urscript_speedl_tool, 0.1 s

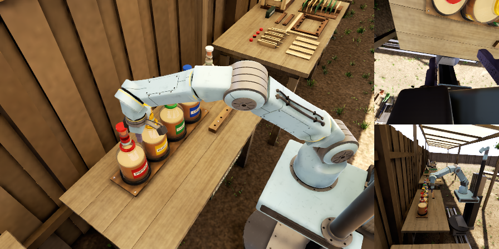R -181 678 562, -5 100 1, 20 0 98, 72. Base. Camera 1050, -2 74 67, 100 3 0

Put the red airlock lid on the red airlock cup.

speedl(in_tool([-0.075, -0.029, -0.002, -0.02, -0.07, -0.01]), a=5)
rq_move(1)
set_base([0.000, 0.000, 0.00])
